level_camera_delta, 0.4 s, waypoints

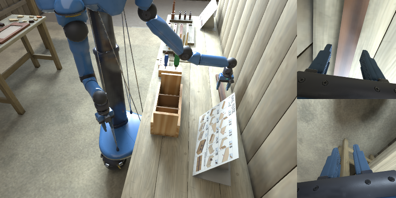R -245 912 702, 6 99 -11, 82 2 57, 30. L 555 953 1104, 0 100 0, -99 0 13, 62. Base. Camera 993, 0 69 72, 100 1 0

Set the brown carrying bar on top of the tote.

R500500500 L500526500500500500500 B500500500
